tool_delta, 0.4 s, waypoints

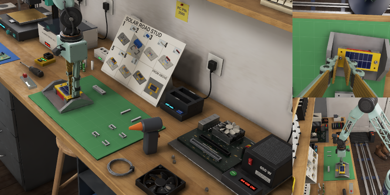R -261 906 1508, 0 100 -1, -57 1 82, 18. Base. Camera 977, 3 52 85, 100 -5 0

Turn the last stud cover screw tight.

R527494502500500500497 B500500501
